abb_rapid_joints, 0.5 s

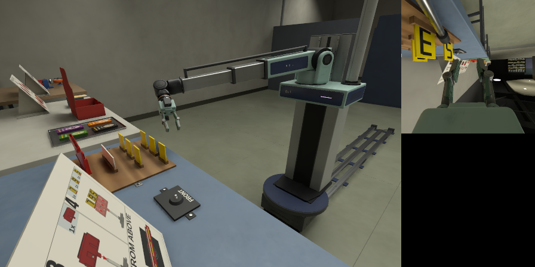R joints 26 83 150 233 54 -92 80, 861 -188 102, 26 78 -58, -95 32 0, 37. Torso joints 658. Camera 1286 540 419, -57 -72 -39, -78 63 -3
MoveAbsJ [25.9,82.7,150.0,232.6,54.2,-91.9,79.9], vmax, fine, tool0;
g_MoveTo 37.5;
Set_torso [658.5];

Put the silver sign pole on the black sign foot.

MoveAbsJ [29.9,79.6,172.8,253.7,57.8,-88.3,78.9], vmax, fine, tool0;
